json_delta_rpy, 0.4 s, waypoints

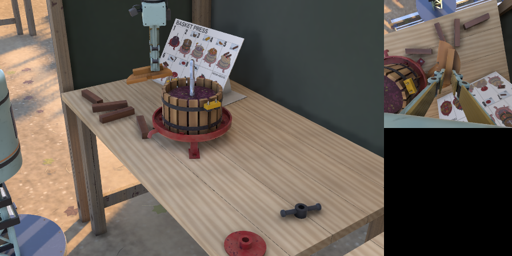R 669 -92 958, 1 5 -100, 42 91 5, 21. Camera -70 -1513 1531, 47 74 -47, 84 -54 0

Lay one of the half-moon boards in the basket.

{"arm": {"position": {"x": -12.9, "y": -48.9, "z": 37.2}, "rotation": {"roll": -3.2, "pitch": 0.6, "yaw": 26.8}, "grip": 0.00}}
